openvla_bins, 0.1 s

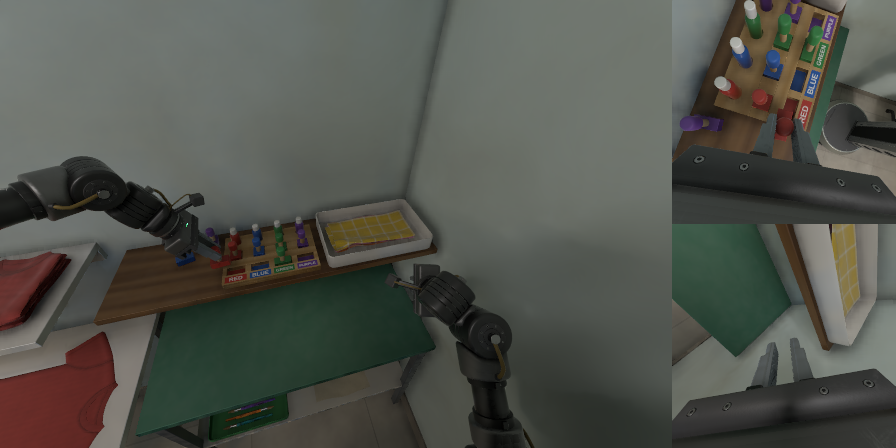R 206 157 670, 4 12 99, 4 -99 12, 18. L -315 72 670, 44 53 73, 35 64 -68, 22. Base. Head 0 41. Camera 1645, 0 -75 -66

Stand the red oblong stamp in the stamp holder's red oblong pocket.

128 128 128 128 128 128 43 134 129 130 128 130 130 37 128 128 128 128 128
